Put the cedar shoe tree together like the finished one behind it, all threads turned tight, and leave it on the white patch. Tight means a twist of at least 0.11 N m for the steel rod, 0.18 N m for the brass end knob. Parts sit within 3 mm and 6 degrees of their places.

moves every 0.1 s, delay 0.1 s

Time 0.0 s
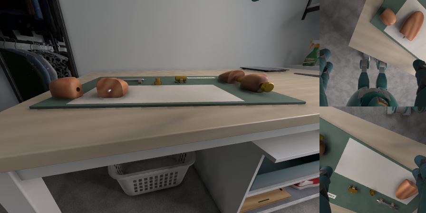C523 R535468315499600500419499441126t500425646i512574647m488574647e606436312 L436448306500600500581500559126t500575645i512426647m488426647e410409238 E464523

hold
B503502494
B511508479
B520514462
B525517453
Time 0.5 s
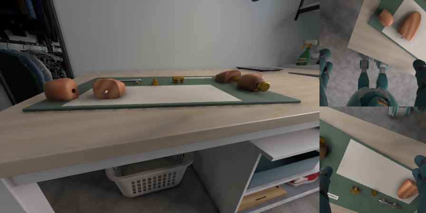C523 R535468315499600500419499441126t500425646i512574647m488574647e606436312 L436448306500600500581500559126t500575645i512426647m488426647e409409239 E464523

B524517455
B517513466
B507506484
hold
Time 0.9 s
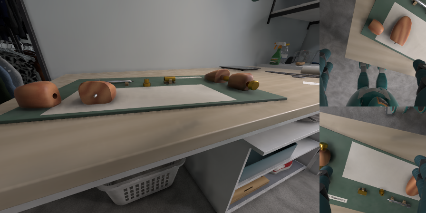C523 R535467315499600500419499441126t500425646i512574647m488574647e607436312 L436448306500600500581500559126t500575645i512426647m488426647e411409238 E464523

B500499500
B501500497
B503502495
B504503494
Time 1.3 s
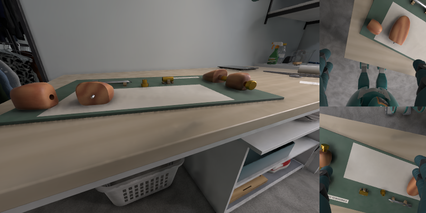C523 R535468315499600500419499441126t500425646i512574647m488574647e606436312 L436448306500600500581500559126t500575645i512426647m488426647e410409238 E464523

B504503492
B504504491
B505504490
B506504488
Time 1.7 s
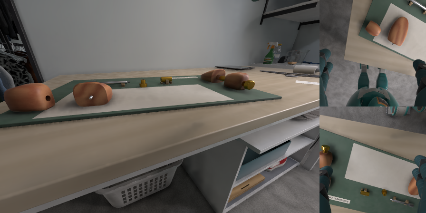C523 R535468315499600500419499441126t500425646i512574647m488574647e606436312 L436448306500600500581500559126t500575645i512426647m488426647e410409238 E464523

B507505487
B507505486
B507505486
B508506485
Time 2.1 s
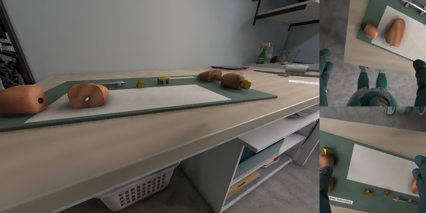C523 R535467315499600500419499441126t500425646i512574647m488574647e606436312 L436448306500600500581500559126t500575645i512426647m488426647e410409238 E464523

B508506484
B508506484
B508506484
B509507483
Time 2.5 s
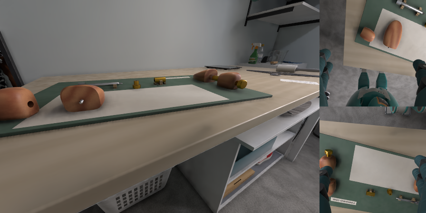C523 R535468315499600500419499441126t500425646i512574647m488574647e606436312 L436448306500600500581500559126t500575645i512426647m488426647e410409238 E464523

B509507483
B509506483
B508506483
B508506483
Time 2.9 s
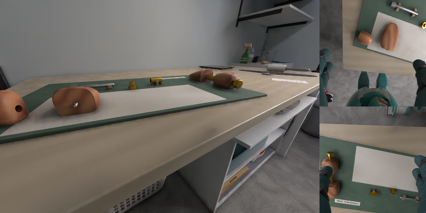C523 R535468315499600500419499441126t500425646i512574647m488574647e606436312 L436448306500600500581500559126t500575645i512426647m488426647e410409238 E464523

B508506484
B508506485
B508506485
B507505485
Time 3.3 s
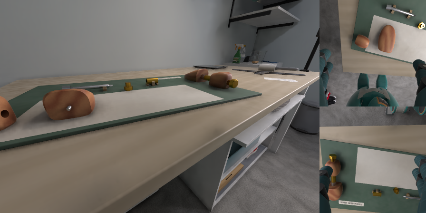C523 R535468315499600500419499441126t500425646i512574647m488574647e606436312 L436448306500600500581500559126t500575645i512426647m488426647e410409238 E464523

B507505486
B506505488
B506504489
B505503490
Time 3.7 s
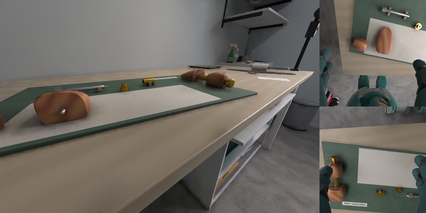C523 R535468315499600500419499441126t500425646i512574647m488574647e606436312 L436448306500600500581500559126t500575645i512426647m488426647e410409238 E464523

B504503491
B504503493
B503503494
B502502495
